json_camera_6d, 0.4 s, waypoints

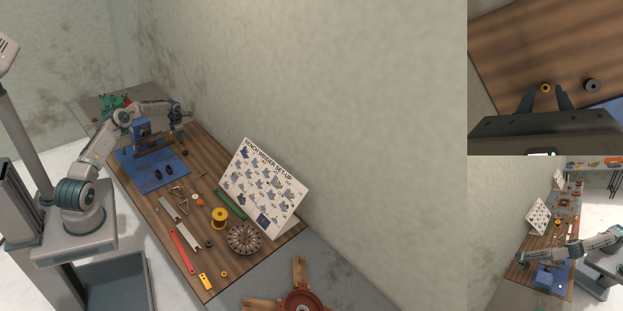R -314 -112 1789, 7 68 73, 40 65 -65, 40. Base. Camera 2033, 9 -73 -68
{"arm": {"position": [-0.314, -0.112, 1.789], "rotation": [0.916, -0.335, 0.222, 0.395, 0.651, -0.648], "gripper": 0.040}, "base": [0.000, 0.000, 0.000]}

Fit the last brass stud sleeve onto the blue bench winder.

{"arm": {"position": [-0.316, -0.089, 1.810], "rotation": [0.916, -0.335, 0.221, 0.395, 0.652, -0.648], "gripper": 0.040}, "base": [0.000, 0.000, 0.000]}
